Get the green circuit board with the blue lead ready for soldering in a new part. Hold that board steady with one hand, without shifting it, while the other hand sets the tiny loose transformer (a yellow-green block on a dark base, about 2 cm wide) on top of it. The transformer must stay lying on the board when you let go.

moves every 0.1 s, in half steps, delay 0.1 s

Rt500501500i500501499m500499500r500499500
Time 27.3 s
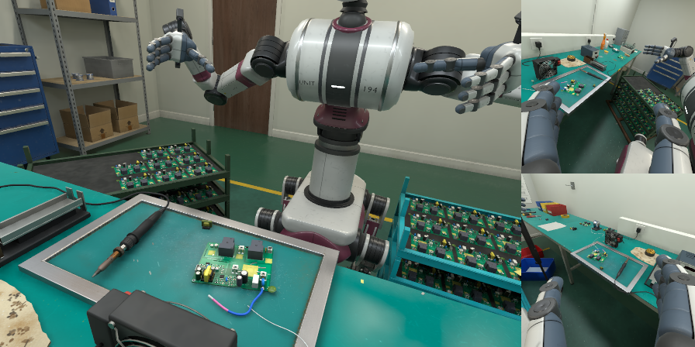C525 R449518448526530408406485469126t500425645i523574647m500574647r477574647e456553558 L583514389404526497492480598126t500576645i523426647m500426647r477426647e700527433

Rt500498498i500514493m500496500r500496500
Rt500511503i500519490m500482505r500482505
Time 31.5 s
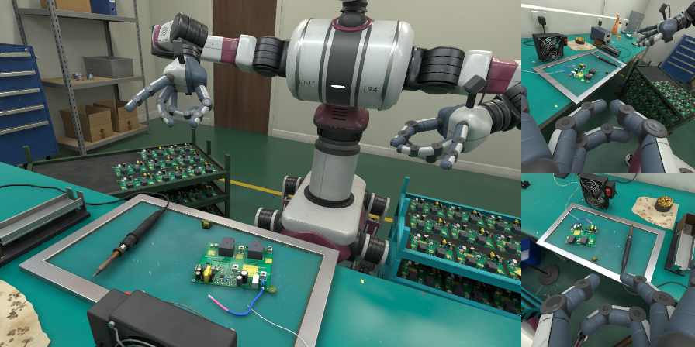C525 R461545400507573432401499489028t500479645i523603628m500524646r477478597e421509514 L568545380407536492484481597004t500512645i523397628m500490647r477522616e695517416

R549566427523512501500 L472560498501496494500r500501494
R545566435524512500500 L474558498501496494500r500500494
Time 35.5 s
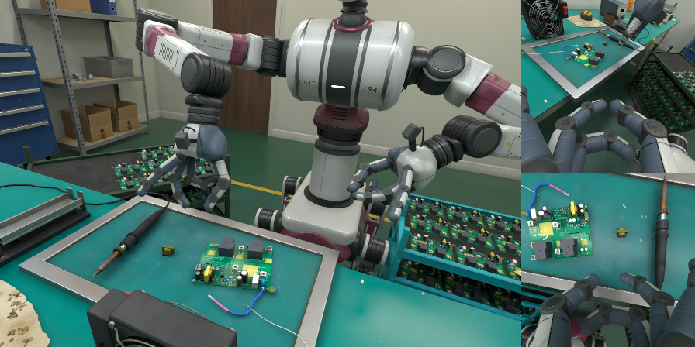C525 R472574370496595469401500512028t500479645i523603629m500524646r477478597e433502455 L548567375414550486475485596004t500512645i523397628m500490647r477522597e678545400

R463502443497504502500 L402490451497498482500e383510413
R467512450498504501500 L404494453497498482500e376512428
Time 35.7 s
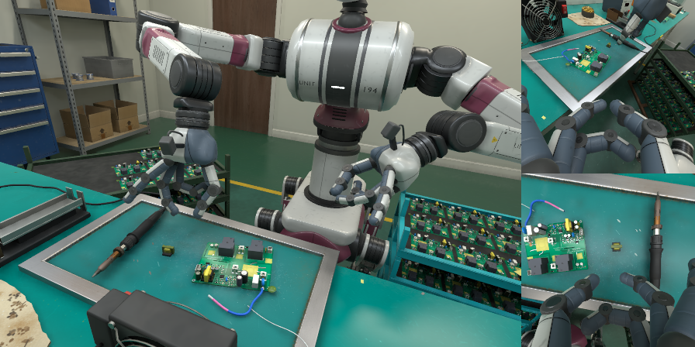C525 R468574364496595468401500514028t500479645i523602629m500524646r477478597e434503452 L538566370417554485474487596004t500512645i523397628m500490647r477522597e667547390

R472522453497504500500 L402498451500498483500e376510440
R480532465 L405504451499498484500e380502450
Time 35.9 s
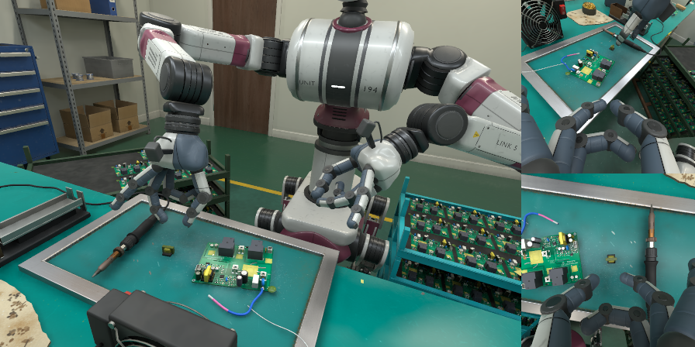C525 R465576358495595468401500515028t500479645i523602629m500524646r477478597e436504449 L528565365421560484473489596004t500512645i523397628m500490647r477522597e654549383

R490538478498502501500 L411510457499498484500e388496461
R496536488498502501500 L426518464499498484500e404494474
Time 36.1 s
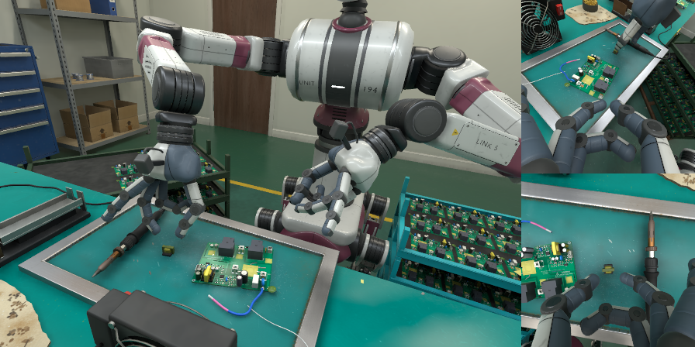C525 R463579355495595468401501516028t500479645i523602629m500524646r477478597e437507447 L518566360425564484472491595004t500512645i523397628m500490647r477522597e642549377

R497530492 L442522472497498485500e421496484
R498520497 L461524483498498490500
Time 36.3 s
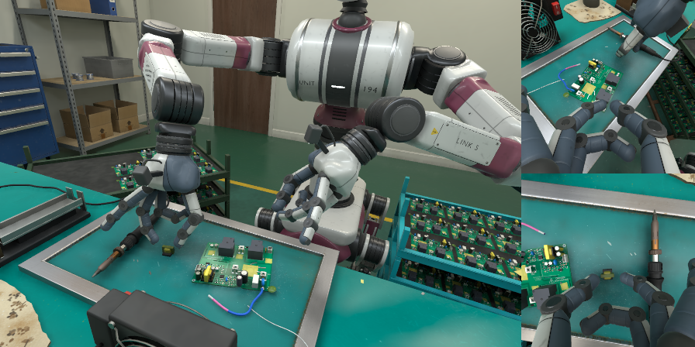C525 R462583354495594467401500517028t500479645i523602629m500524646r477478597e438509445 L511568357429569484471493595004t500512645i523397628m500490647r477522597e631548374

R500514497 L479522490500498493500
R502506499 L492514496499498496500
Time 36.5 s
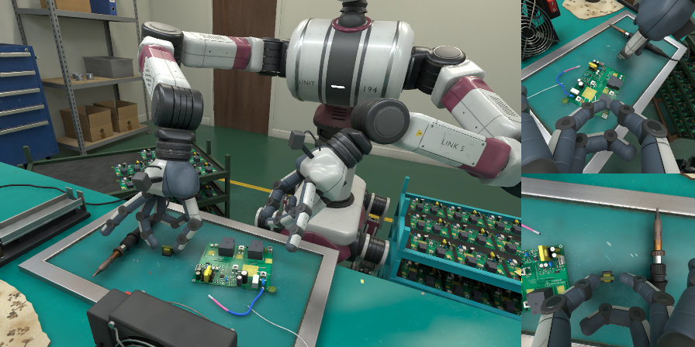C525 R462585354495594467401500517028t500479645i523602629m500524646r477478597e438510445 L507571355432571483470494595004t500512645i523397628m500490647r477522597e625548374

R500502500
hold
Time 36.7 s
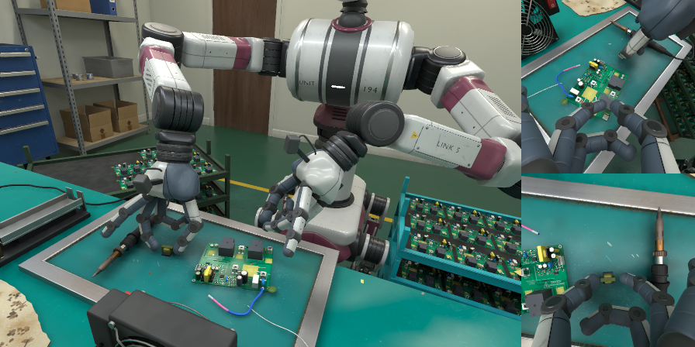C525 R463586353495594467401500517028t500479645i523602629m500524646r477478597e438510445 L507572355433572482470495595004t500512645i523397628m500490647r477522597e623548373

hold
hold
Rt500503500m500497501
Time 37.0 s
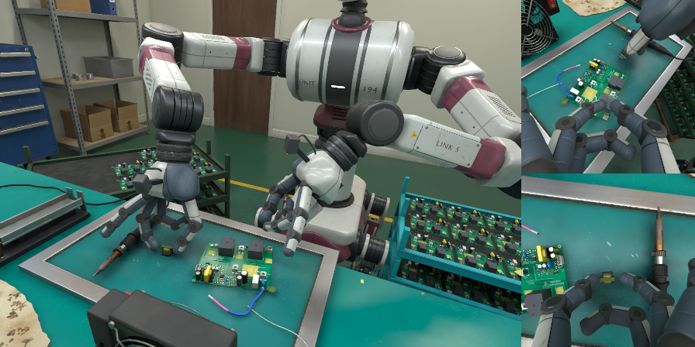C525 R462586354495594467401500517028t500479645i523602629m500524646r477478597e438510445 L507572355433572482469495595004t500512645i523397628m500490647r477522597e623548373

Rm500494499
Rt500503500m500494498
Rm500493498
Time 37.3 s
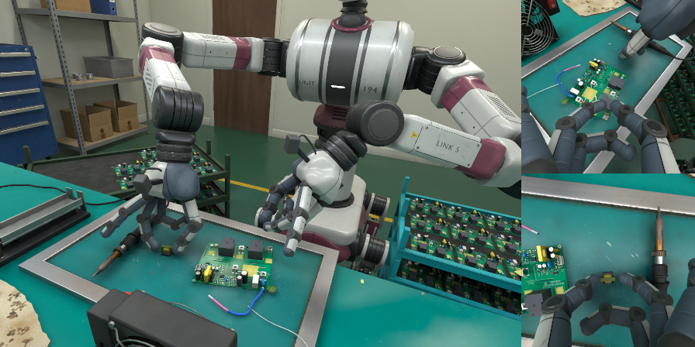C525 R462586354495594467401500517024t500480645i523602629m500522647r477478597e438510445 L507572355433572482469495595004t500512645i523397628m500490647r477522597e623548373

Rm500494498
Rt500501500
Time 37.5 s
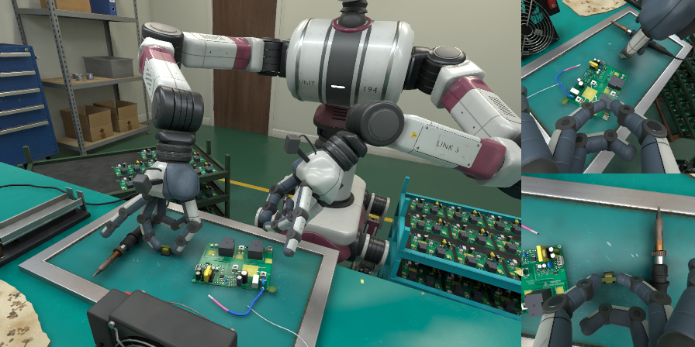C525 R462586354495594467401500517020t500481645i523602629m500519645r477478597e438510445 L507572355433572482469495595004t500512645i523397628m500490647r477522597e623548373

Rt500502500m500495499
Rt500503499m500495499
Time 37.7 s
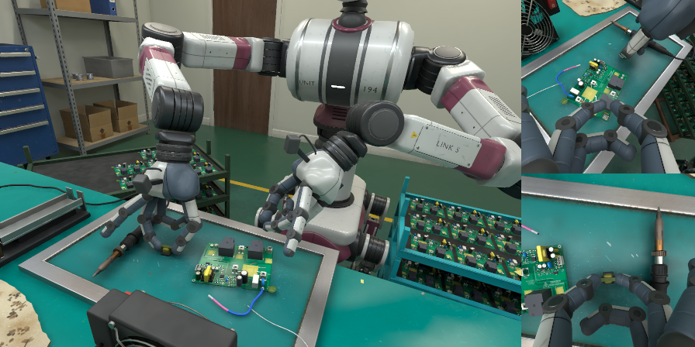C525 R462586354495594467401500517018t500481645i523602629m500517645r477478597e438510445 L507572355433572482469495595004t500512645i523397628m500490647r477522597e623548373

Rt500505499
Rt500506498
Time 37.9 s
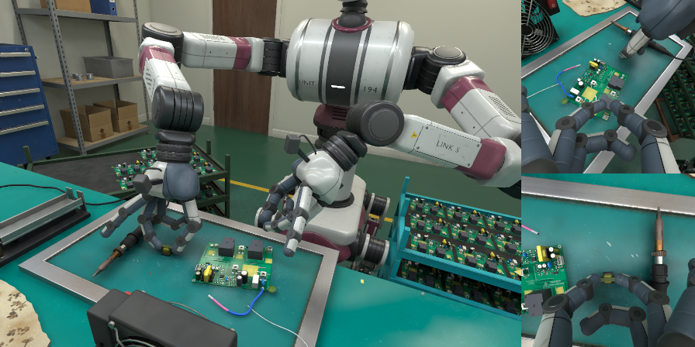C525 R462586354495594467401500517018t500481645i523602629m500516645r477478597e438510445 L507572355433572482469495595004t500512645i523397628m500490647r477522597e623548373

Rt500507498
hold
